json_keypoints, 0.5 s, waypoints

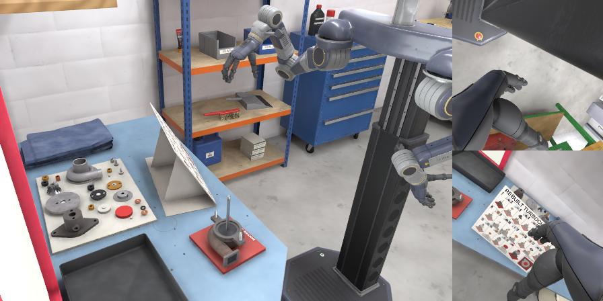R 329 -385 420, 0 0 -100, 100 0 0, 96, tips 15 -12 123, 21 106 124, 4 106 125, -13 107 122, -28 104 102. L -149 188 132, -91 39 -14, -2 29 96, 96, tips 15 12 123, 21 -106 124, 4 -106 125, -13 -107 122, -28 -104 102. Base. Camera 1035 727 869, -44 -75 -50, -87 49 3
{"right": {"points": [328.7, -384.4, 540.4, 270.7, -384.7, 420.4, 386.7, -384.7, 420.4], "thumb": [14.9, -12.0, 123.1], "index": [21.1, 105.6, 124.2], "middle": [3.9, 106.3, 125.3], "ring": [-12.6, 106.7, 121.6], "little": [-28.1, 104.3, 102.2]}, "left": {"points": [-39.7, 141.1, 149.4, -150.4, 204.7, 187.9, -147.6, 171.0, 77.0], "thumb": [15.1, 12.0, 123.1], "index": [21.1, -105.7, 124.2], "middle": [4.0, -106.2, 125.3], "ring": [-12.5, -106.9, 121.5], "little": [-28.1, -104.4, 102.2]}, "base": [0.0, 0.0, 0.000]}

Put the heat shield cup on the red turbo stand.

{"right": {"points": [329.2, -388.3, 539.0, 271.0, -388.3, 419.1, 387.0, -388.3, 418.9]}, "left": {"points": [-39.5, 138.3, 149.8, -150.1, 201.8, 188.7, -147.4, 168.6, 77.5]}, "base": [15.4, -79.1, 0.117]}
